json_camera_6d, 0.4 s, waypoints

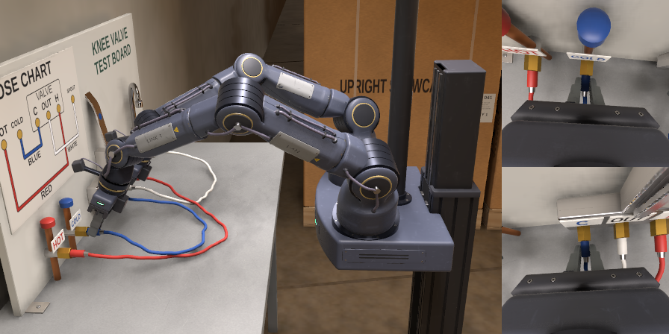R -354 77 1501, -44 82 38, 10 -38 92, 16. L -375 149 1326, -42 82 38, 9 -38 92, 15. Base. Camera 701, -3 -93 -38
{"right": {"position": [-0.354, 0.077, 1.501], "rotation": [-0.893, -0.441, -0.087, 0.096, -0.376, 0.922], "gripper": 0.016}, "left": {"position": [-0.375, 0.149, 1.326], "rotation": [-0.903, -0.422, -0.081, 0.094, -0.378, 0.921], "gripper": 0.015}, "base": [0.000, 0.000, 0.000]}

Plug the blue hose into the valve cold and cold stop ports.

{"right": {"position": [-0.352, 0.077, 1.501], "rotation": [-0.896, -0.436, -0.084, 0.097, -0.377, 0.921], "gripper": 0.036}, "left": {"position": [-0.374, 0.149, 1.326], "rotation": [-0.903, -0.421, -0.083, 0.092, -0.379, 0.921], "gripper": 0.036}, "base": [0.000, 0.000, 0.000]}
